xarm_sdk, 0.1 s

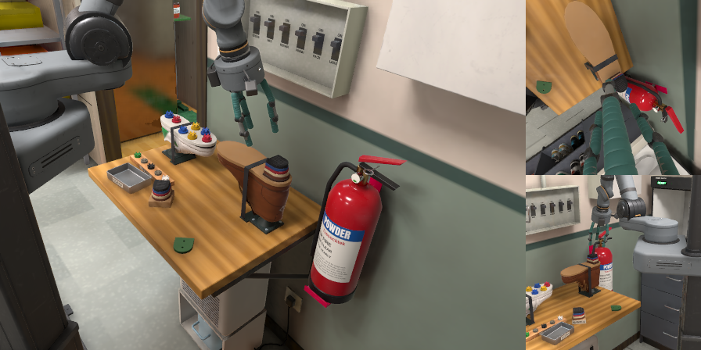R 411 -338 324, 22 -26 -94, 93 -23 28, 70. Base. Camera -400 -536 729, 82 17 -54, 26 -96 9
arm.set_servo_cartesian([410.5, -338.3, 323.9, 163.4, 10.9, 72.6])
arm.set_gripper_position(468)
base.move(0.0, 0.0, 0.0)

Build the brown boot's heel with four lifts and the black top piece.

finish()
